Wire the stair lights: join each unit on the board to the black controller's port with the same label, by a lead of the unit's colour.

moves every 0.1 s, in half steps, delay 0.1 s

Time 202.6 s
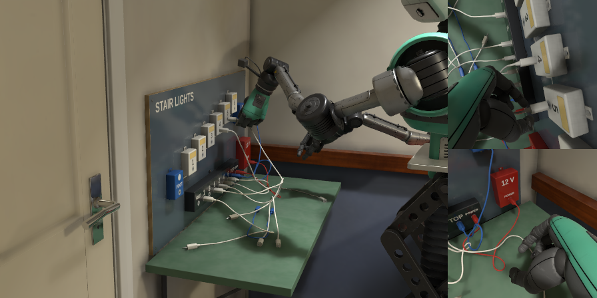C514 R568611687443581485474500597014t515527624i516568625m506543574r490540566l478539560e684597680 L513579684464557574524429566005t515468624i516440625m506456574r490460566l478461560e562561590

Lt500495500i501505500
Lt500495500i501505500
L498500500t500495500i501506500
L496498502t500499499i500502499
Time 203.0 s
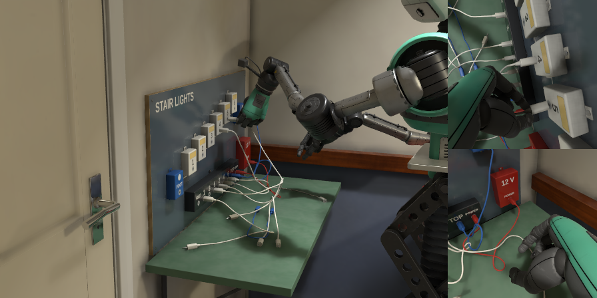C514 R568611687443581485474500597014t515527624i516568625m506543574r490540566l478539560e684597680 L513579684464557574524429566000t515464625i516445626m506456574r490460566l478461560e562561590

L492498503t501490497i501511496m500500499r500500498l501500499
L489496505t502483494i503518493m501500497r500500497l501500497
L485496505t503479493i504521492
L483496506i504521491m500500497r500500497l501500497
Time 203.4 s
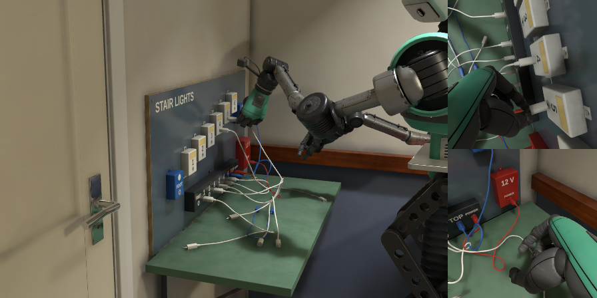C514 R569611687443581485474500597014t515527624i516568625m506543574r490540566l478539560e684597680 L513579684465557574524429567000t514462624i516445626m506456572r491460564l479461558e562560591

L479496506m500500497r500500497l501500497
L475496508i504522491m500500497
L473496507m500500497r500500497l500500498
L475498508m500500497l500500498
